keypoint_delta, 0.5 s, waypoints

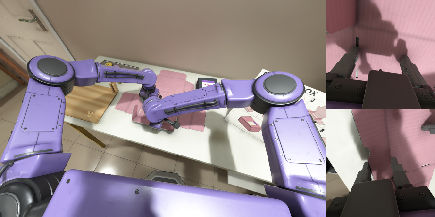R -16 567 282, 7 98 21, 28 -22 93, 45. L -73 603 441, 0 100 0, 96 0 -29, 94. Base. Head 7 56. Camera 617, 0 83 56, 100 0 0

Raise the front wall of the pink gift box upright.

R525478547479493502462517441 L499509500502501498494500502 B500500500
